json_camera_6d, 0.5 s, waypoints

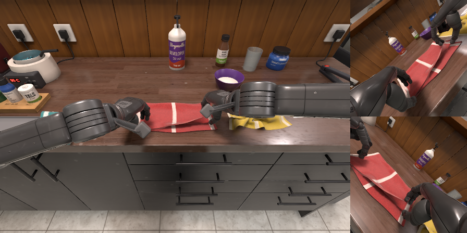R 115 2 559, -6 58 81, -29 -78 55, 22, tips 15 30 124, 23 67 125, 6 66 125, -10 41 65, -21 39 58. L -107 22 532, 8 50 86, -28 84 -47, 34, tips 15 -22 124, 23 -71 125, 6 -71 125, -10 -40 66, -22 -39 60. Base. Head 0 39. Camera 1333, 0 -72 -70
{"right": {"position": [0.115, 0.002, 0.559], "rotation": [-0.954, 0.207, -0.217, -0.294, -0.785, 0.546], "gripper": 0.022, "thumb": [0.015, 0.030, 0.124], "index": [0.023, 0.067, 0.125], "middle": [0.006, 0.066, 0.125], "ring": [-0.010, 0.041, 0.065], "little": [-0.021, 0.039, 0.058]}, "left": {"position": [-0.107, 0.022, 0.532], "rotation": [0.956, 0.207, -0.209, -0.284, 0.838, -0.466], "gripper": 0.034, "thumb": [0.015, -0.022, 0.124], "index": [0.023, -0.071, 0.125], "middle": [0.006, -0.071, 0.125], "ring": [-0.010, -0.040, 0.066], "little": [-0.022, -0.039, 0.060]}, "base": [0.000, 0.000, 0.000], "head": [-0.002, 0.681]}

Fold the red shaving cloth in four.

{"right": {"position": [0.120, 0.032, 0.513], "rotation": [-0.954, 0.208, -0.216, -0.295, -0.775, 0.558], "gripper": 0.033, "thumb": [0.015, 0.023, 0.124], "index": [0.023, 0.071, 0.125], "middle": [0.006, 0.071, 0.125], "ring": [-0.010, 0.041, 0.065], "little": [-0.021, 0.039, 0.059]}, "left": {"position": [-0.107, 0.033, 0.496], "rotation": [0.939, 0.244, -0.242, -0.341, 0.744, -0.574], "gripper": 0.033, "thumb": [0.015, -0.022, 0.124], "index": [0.023, -0.071, 0.125], "middle": [0.006, -0.071, 0.125], "ring": [-0.010, -0.040, 0.066], "little": [-0.022, -0.039, 0.059]}, "base": [0.000, -0.001, 0.000], "head": [-0.002, 0.681]}
